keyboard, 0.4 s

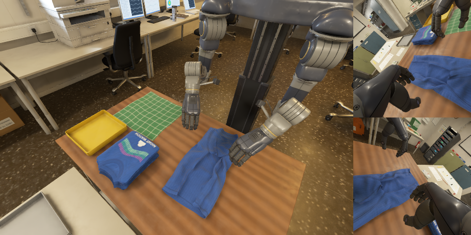R 83 555 567, 0 100 -2, -6 -2 -100, 47, tips 15 16 124, 21 78 125, 4 78 125, -13 79 122, -27 80 109. L 249 554 389, -2 100 0, 95 2 30, 47, tips 15 -16 124, 21 -78 125, 4 -78 125, -13 -79 122, -27 -80 109. Base. Camera 1514, 1 68 73, 100 -1 0

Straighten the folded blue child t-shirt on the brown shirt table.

R> a1 f19 s29 k1 q12 x2 thumb 1 2 0 index 0 -1 0 ring 0 -1 0 little 0 -1 0 L> a35 f19 s27 e12 j1 x3 thumb 0 -3 0 index 0 2 0 middle 0 2 0 ring 0 1 0 little 0 1 0
